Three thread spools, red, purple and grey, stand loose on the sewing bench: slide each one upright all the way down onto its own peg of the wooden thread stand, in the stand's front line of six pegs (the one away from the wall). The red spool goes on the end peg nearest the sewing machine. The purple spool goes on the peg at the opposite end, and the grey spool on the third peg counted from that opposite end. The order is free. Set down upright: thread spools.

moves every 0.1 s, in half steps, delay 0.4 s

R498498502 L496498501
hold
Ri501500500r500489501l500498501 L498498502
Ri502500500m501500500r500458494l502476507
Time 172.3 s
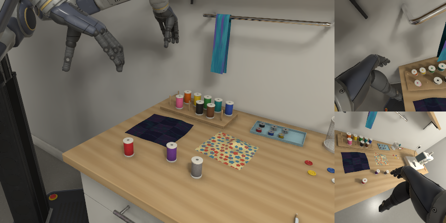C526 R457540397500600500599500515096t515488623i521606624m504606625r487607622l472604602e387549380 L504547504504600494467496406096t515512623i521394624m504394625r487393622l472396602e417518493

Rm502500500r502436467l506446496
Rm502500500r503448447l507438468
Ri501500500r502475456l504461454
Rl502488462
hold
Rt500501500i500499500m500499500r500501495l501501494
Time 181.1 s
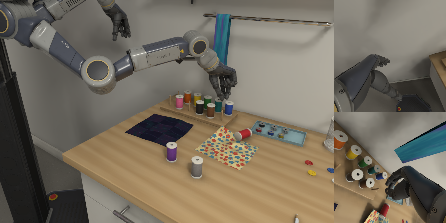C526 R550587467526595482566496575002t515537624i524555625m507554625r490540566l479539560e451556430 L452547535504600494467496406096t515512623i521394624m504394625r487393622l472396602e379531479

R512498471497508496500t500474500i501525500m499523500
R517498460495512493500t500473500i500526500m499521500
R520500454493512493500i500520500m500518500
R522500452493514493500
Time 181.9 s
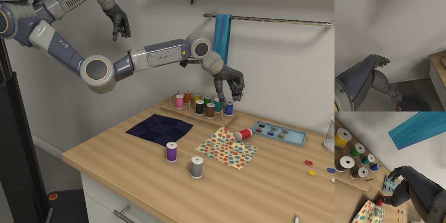C526 R555588457528593475572496569061t515508625i524585625m506584625r490540566l479539560e451556429 L452547535504600494467496406096t515512623i521394624m504394625r487393622l472396602e379531479

R514532466493514491500
R509540479493512493500
R503540492495510495500
R498534500496506498500
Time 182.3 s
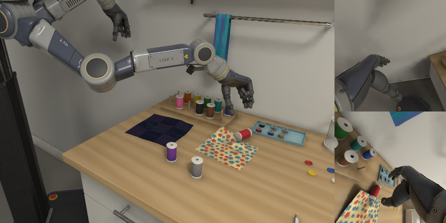C526 R561590446530590467579496561066t515506624i524587625m506587625r490540566l479539560e452554428 L452547535504600494467496406096t515512623i521394624m504394625r487393622l472396602e379531479

R498522502498502498500
hold
hold
R496496501
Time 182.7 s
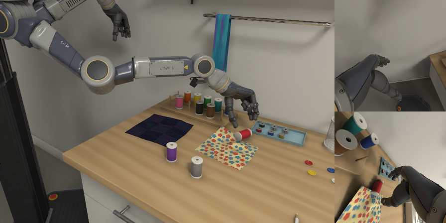C526 R563599441530587461584495554066t515506624i524587625m506587625r490540566l479539560e451556430 L452547535504600494467496406096t515512623i521394624m504394625r487393622l472396602e379531479

R496498501
R496504501
R496516501500502500500
R496526501
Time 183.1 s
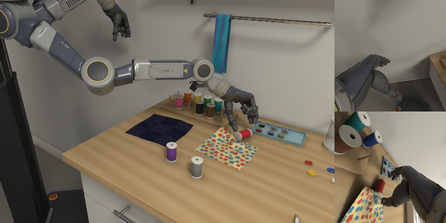C526 R563601441531586460584495554066t515506624i524587625m506587625r490540566l479539560e451557430 L452547535504600494467496406096t515512623i521394624m504394625r487393622l472396602e379531479

R498530502
R498524502
R496516501
R496510501
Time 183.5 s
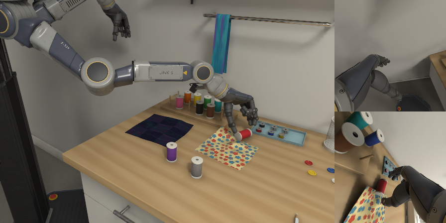C526 R563604441530587460585495553066t515506624i524587625m506587625r490540566l479539560e450558431 L452547535504600494467496406096t515512623i521394624m504394625r487393622l472396602e379531479

hold
R498500502
hold
hold
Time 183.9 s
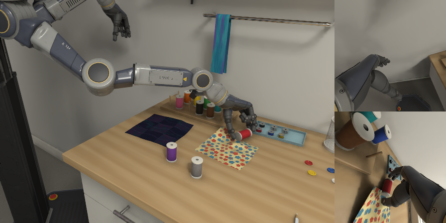C526 R563609441530587460585495553066t515506624i524587625m506587625r490540566l479539560e450559432 L452547535504600494467496406096t515512623i521394624m504394625r487393622l472396602e379531479

hold
hold
hold
R496496501
hold
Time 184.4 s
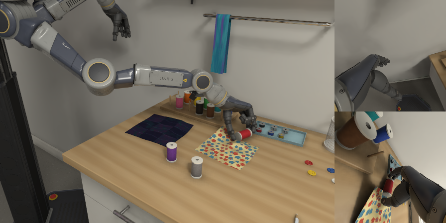C526 R563610441530587460585495553066t515506624i524587625m506587625r490540566l479539560e450559433 L452547535504600494467496406096t515512623i521394624m504394625r487393622l472396602e379531479

hold
Rt500504500i500496500m500496500
Rt500505500i500495500m500495500
Ri500495500m500495500
Rt500504500i500495500m500495500
Rt500504500i500495500m500495500
Rt500504500i500495500m500495500
Rt500504500i500495500m500495500
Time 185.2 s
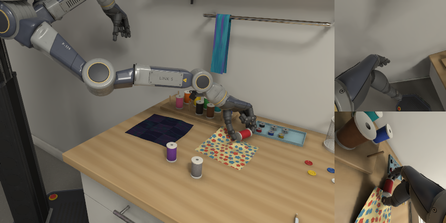C526 R563609441530587460585495553059t515509624i524584625m506584625r490540566l479539560e450559433 L452547535504600494467496406096t515512623i521394624m504394625r487393622l472396602e379531479

Rt500499500i500495500m500495500
Rt500501500i500499500m500499500
Rt500507499i499498499m500498499r500500499l500500499
Rt501515498i499497499m500496498r500500497l501500497
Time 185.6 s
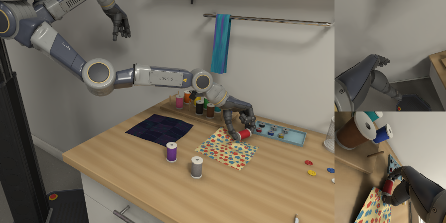C526 R563609441530587460585495553050t515513624i524578625m506578626r490540566l479539560e450559433 L452547535504600494467496406096t515512623i521394624m504394625r487393622l472396602e379531479

Rt501517498i499494499m500494498
R498488504t501514498r500500497
R496476503t500515498i500492499m500492498r500500497l501500497
R496466501t500514498
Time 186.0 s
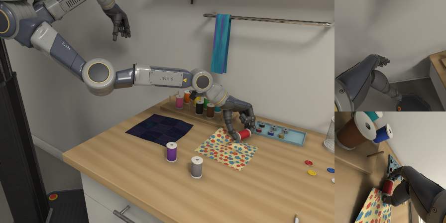C526 R563609441530587460585495553048t515513624i524577625m506577625r490540566l479539560e450559433 L452547535504600494467496406096t515512623i521394624m504394625r487393622l472396602e379531479

R496462501r500500497
R498462502r500500497l500500498e505486491
R498468502e505486491
R498482502r500501497l500501498
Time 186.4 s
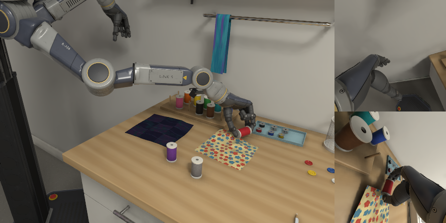C526 R563606441530587460585495553047t515515624i524577625m507577625r490540562l479539556e450559432 L452547535504600494467496406096t515512623i521394624m504394625r487393622l472396602e379531479

hold
R496498501
Rr499501499l500501499
hold
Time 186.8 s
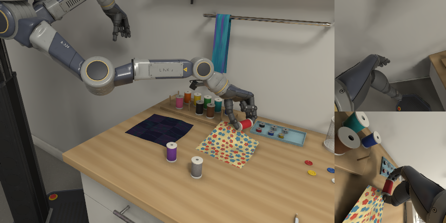C526 R563600441530587460585495553047t515515624i524576625m507577625r490540559l479539554e451557430 L452547535504600494467496406096t515512623i521394624m504394625r487393622l472396602e379532479

hold
R496500503495498491500r500501499l500501499
R493504505492496483500
R489512505491496477500
R489516505491496475500
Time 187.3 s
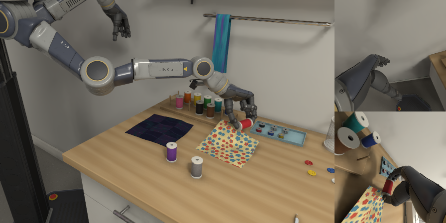C526 R563600441530587460585495553047t515515624i524576625m507577625r490541557l478541552e451557429 L452547535504600494467496406096t515512623i521394624m504394625r487393622l472396602e379531479

R489520507491494475500
R491520507489494474500
R491520509489496476500
R491518507491496479500
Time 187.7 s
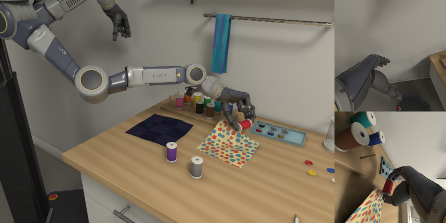C526 R562601441542579456582487556047t515515624i524576625m507577625r490542556l478542551e446563427 L452547535504600494467496406096t515512623i521394624m504394625r487393622l472396602e379531479

R493514505494496483500
R496512503495498489500
R499506506t502515498r500501500
R505500511498500498500
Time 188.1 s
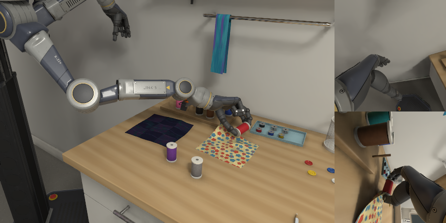C526 R562606443557567453577476560047t515515624i524576625m507577625r490542556l478542551e439572428 L452547535504600494467496406096t515512623i521394624m504394625r487393622l472396602e379531479

R508496513
R508498513
R508496513
R507496511
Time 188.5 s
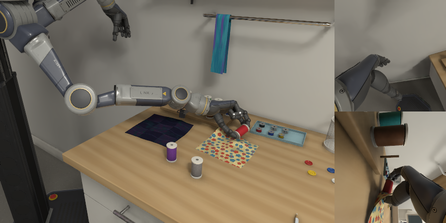C526 R562608443562562452574473562047t516515624i524576625m507577625r490542556l478542551e435576431 L452547535504600494467496406096t515512623i521394624m504394625r487393622l472396602e379531479

R505498509
R503498506
R500496504
hold
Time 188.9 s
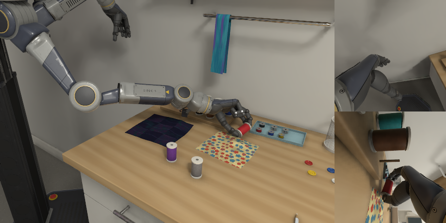C526 R564608446563561452574473562047t516515624i524576625m507577625r490543556l478542551e438575434 L452547535504600494467496406096t515512623i521394624m504394625r487393622l472396602e379532479

hold
hold
R496480501504504499500
R494464501508508499500
R488458500516520498500
